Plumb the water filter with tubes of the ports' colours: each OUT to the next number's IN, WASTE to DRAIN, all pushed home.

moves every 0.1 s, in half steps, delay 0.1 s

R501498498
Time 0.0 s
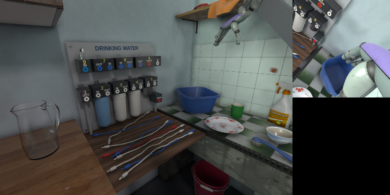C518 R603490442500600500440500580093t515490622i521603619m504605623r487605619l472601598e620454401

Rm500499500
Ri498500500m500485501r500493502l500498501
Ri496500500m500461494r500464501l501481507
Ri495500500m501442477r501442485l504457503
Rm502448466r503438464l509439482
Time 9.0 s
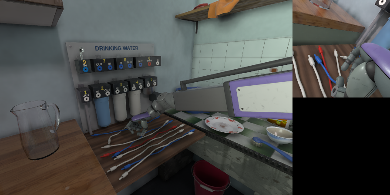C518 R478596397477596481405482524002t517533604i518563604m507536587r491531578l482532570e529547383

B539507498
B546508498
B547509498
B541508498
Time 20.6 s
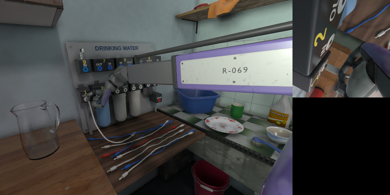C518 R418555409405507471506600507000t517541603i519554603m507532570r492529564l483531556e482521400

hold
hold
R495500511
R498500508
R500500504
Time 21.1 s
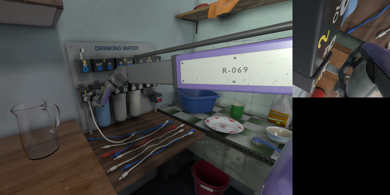C518 R419555410404507471506600507000t517541603i519555603m507532570r492529564l483531556e482521400

R502498501
R504498500
R504498500500498500500
hold
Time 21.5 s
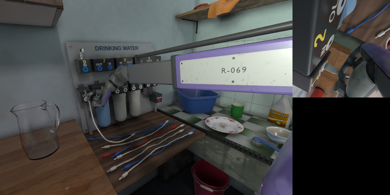C518 R419555409405507471506600507000t517541603i519555603m507532570r492529564l483531556e483520399

hold
Rl500500501
Rt503515491i504485488m500500503r500500503l500501504
Rt501502498i501500497m499502511r500501506l500500505
Rt500490502i498511502m499502510r500502513l500500511
Rt500488501i498513502m499504513l500501511
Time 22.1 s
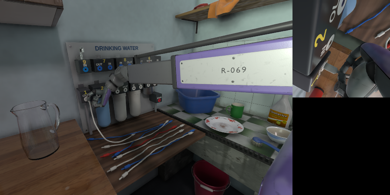C518 R419554409405507471506600507000t517540603i520556603m507533576r492529568l482531560e483520399

Rt501486501i498513502
Rt500493501i499505501m500501505r499501503l500502505
Rt500498500m500501502
hold
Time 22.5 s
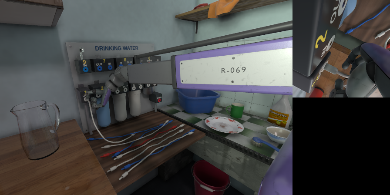C518 R419555409405507471506600507010t518527604i517568605m506536586r491531578l482532570e483520400

Ri500499500
R504496500t500501500
R520496505
R538496509501500498500
R552500507496500489500
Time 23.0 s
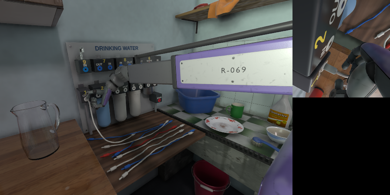C518 R421555410405508470506600507009t518528604i517568606m506536587r491531579l482532570e486520400

R557504500491498478500
R559512488486500465500
R560522480486502456500
R559528473485504451500
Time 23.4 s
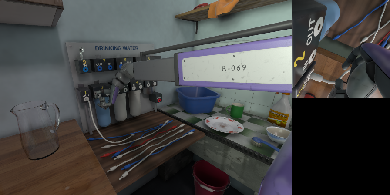C518 R433557409407523470524597500009t518528604i518568606m506536587r491531579l482532570e489516401

R556528471488504450500
R554528470492506447500
R552528469493510448500
R550528468496512447500
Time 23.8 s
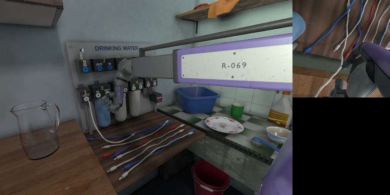C518 R445564404419551471556583491009t518528604i518568606m506536587r491531579l482532570e486513397

R550530468501512447500
R550532468502514448500
R548532468506516450500
R548532469510516450500
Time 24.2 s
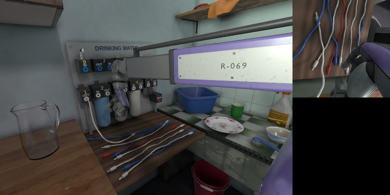C518 R456572398440577478580558484009t518528604i518568606m506536587r491531579l482532570e480515390

R548530469512516450500
R545532470514518451500
R544534472518518453500
R544534472522518453500
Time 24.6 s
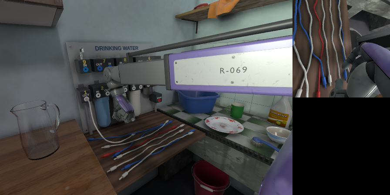C518 R466579392468594492593530478009t518528604i518568606m506536587r491531579l482532570e474521381

R541534473523518456500
R537534478523516460500
R531532481522514466500
R523526489519512474500
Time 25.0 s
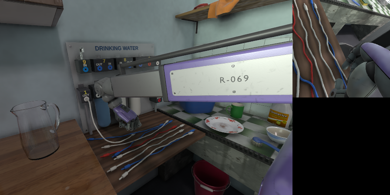C518 R475587388497599510595506469009t518528604i518568606m506536587r491531579l482532570e468532372

R516522494514508480500
R507512499507504490500
hold
R503498499
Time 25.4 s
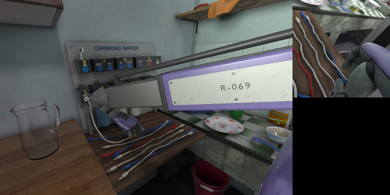C518 R478591387509598519594498465009t518528604i518568606m506536587r491531579l482532570e466537370

hold
hold
R502496510t500503500i501496499
R501496522502498501500t500504500i501495499
R496512540503494504500t500504500
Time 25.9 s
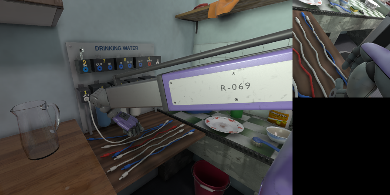C518 R478590389509598519594498465006t518530604i518565605m506536587r491531579l482532570e466537372

R492530558506490507500t500499500i500499500
R486540577506488510500t500503498i500495498m500499498r500500498l501500499
R478540585508486511500t500498500i500499500m500500501r500500499l500500501
R477538582507484512500t500501500m500500501l500500501
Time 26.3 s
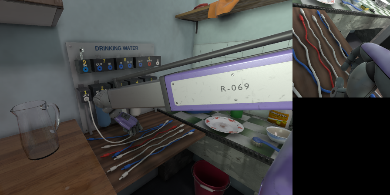C518 R474598404502597523596505473001t518532603i519561604m506536586r491531578l482532570e464542381

R478536571507484512500t500501501
R484534552506488510500
R491530533504494506500t500501500
R497518516503496504500
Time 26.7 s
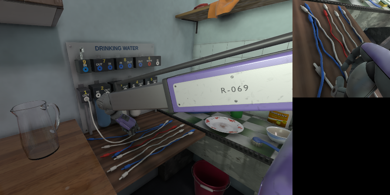C518 R470606416494596526597511481001t518533604i519562605m506536587r491531578l481532570e463548389

hold
hold
R504498497
hold
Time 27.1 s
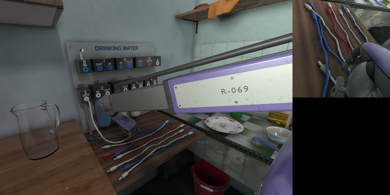C518 R470606416493596527598512482001t518533604i519562605m506536587r491531578l481532570e464549388

hold
R498512499
R495526497502502501500
R493532497503502499500
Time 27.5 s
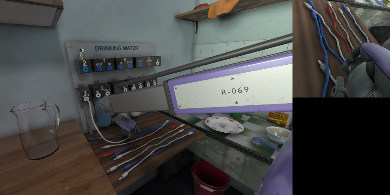C518 R469609416493596527598512481001t518533604i519562605m506536587r491531578l481532570e463551388

R494530499
R499526506
R506520511
R509514513
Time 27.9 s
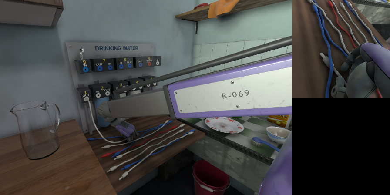C518 R468615417494596528598512481001t518533604i519562605m506536587r491531578l481532570e462557389

R509508513
hold
hold
Ri499501501
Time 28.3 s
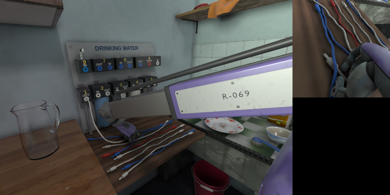C518 R469616418494596528597512481001t518533604i519561604m506536587r491531578l481532570e462558391

Ri499502501
hold
Rt500503500i500498500
Rt500505500i501496500
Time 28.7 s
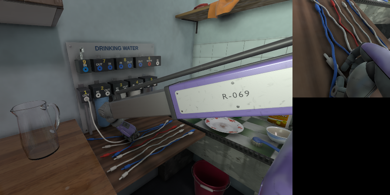C518 R469616419494596528597512481000t518533604i518561604m506536587r491531578l481532570e462558391

hold
Ri501496499
Rt500502500i500495499
Rt500502500
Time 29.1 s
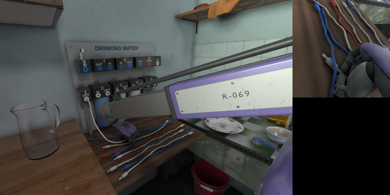C518 R469616419494596528597512481000t517538604i519557604m506536587r491531578l481532570e462558391

Rt500503500i500495499
Rt500504500i501495498
Ri501494497
Rt501503497i501495496m500500499l501500500
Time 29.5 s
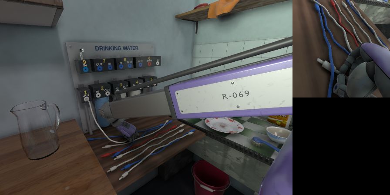C518 R469616419494596528597512481000t517539605i519556605m506536587r491531578l481532570e462558391

Rt502512491i503487490m500499497r500499497l501500498
Rt503520484i505480482m500498496r500499496l502499496
Rt504523482i506479480m500498496
Rt504523482m500498496r500499496l502500496
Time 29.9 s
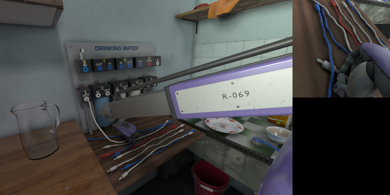C518 R469616419494596528598512481000t517540603i520554603m506534583r491530575l482531567e462558391

R499496497499498502500m500498496r500499496l502500496
R494492489497498505500m500499496r500499496
R487486481492498512500m500499496r500499496l501499496
R481476475485496517500i505479480m500499496r500499496l500499496
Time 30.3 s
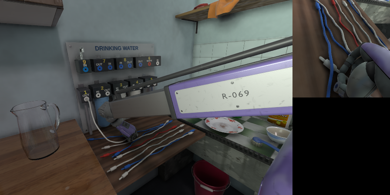C518 R467615417490596525597515482000t517540603i520554603m506533579r491529572l484531562e463556390

R478466476481492522500m500499496r500499496
R478458476476490528500t504523481m500499496r500499496l500500497
R480456482477490529500i505479480m500499496r500500496
R485462489481492526500m500500496r500500496
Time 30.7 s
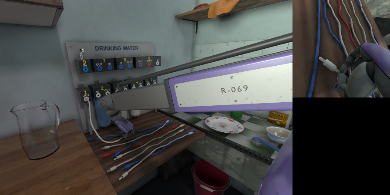C518 R462608411472595509594529484000t517540604i520554603m507532574r492528567l483530558e467545391

R489472495488494521500
R497486496m500501498r500500497
R501494498m500501498l501501500
hold
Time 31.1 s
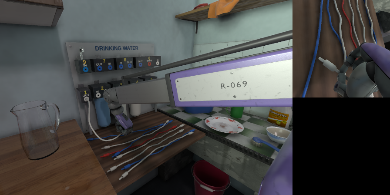C518 R460604410463593504592537485000t517540604i520554603m507533570r492528565l483531557e470541392

Rr500501498
R503496499499500502500r500501498
R496484498495496506500
R491470496491492515500l500500501
R486454496488486525500
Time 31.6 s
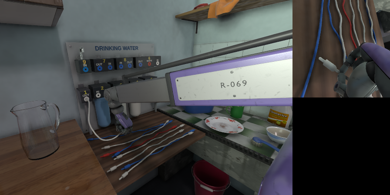C518 R458602410459591499590541486000t517540604i520554603m507533570r492529565l484531556e471538393

R485444495486482533500
R483438494487480542500
R482436496488480545500
R484436497491480547500
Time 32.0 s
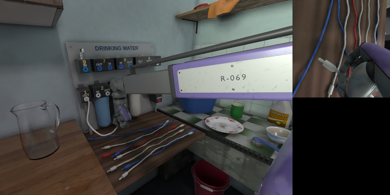C518 R454589408437576485577563493000t517540604i520554603m507533570r492529565l483531556e481529396

R481436498494478550500
R484438497498480552500
R483438499500482551500
R481436498505484551500
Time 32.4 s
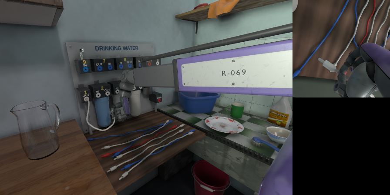C518 R449576407418550472552586501000t517540604i520554603m507533570r492529565l483531556e492523398

R479436501508486553500
R479438501511488552500
R478440505514492551500
R476442509515494547500
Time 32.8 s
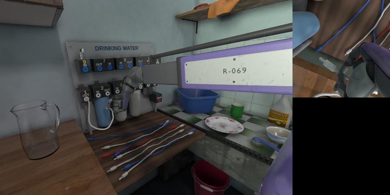C518 R443562408408520467517598511000t517540604i520554603m507533570r492529565l483531556e501521397

R476450513514496540500
R476462518510498527500
R476474522507500514500
R486486516
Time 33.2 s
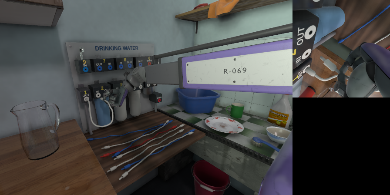C518 R438553411406504466497598519000t517540604i520554603m507533570r492529565l483531556e501521399

hold
R502498501499502502500
hold
hold
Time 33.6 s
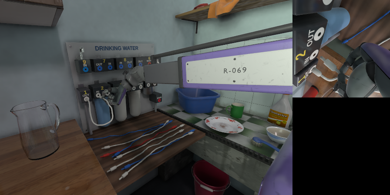C518 R437553412406503467496598519000t517540604i520554603m507533570r492529565l483531556e501521400

hold
R499498502504500502500
R496500505508500506500
R495500506510500507500
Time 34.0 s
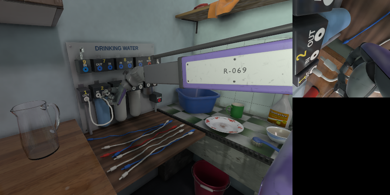C518 R436553413406502467495597522000t517540604i520554603m507533570r492529565l483531556e501522400

R495500506510500507500
R494498508506500505500
R493498510
R495498511
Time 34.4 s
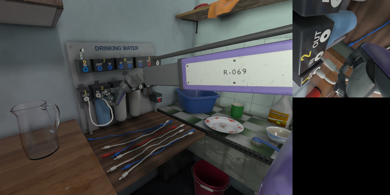C518 R434553415406500467491596526000t517540604i520554603m507533570r492529565l483531556e500523400

R494498513
R492496512
R491496514
R491498515
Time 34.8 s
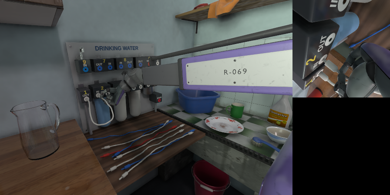C518 R433553417406500467491596526000t517540604i520554603m507533570r492529565l483531556e498523403

R490500517
R488500516
R487498518
hold
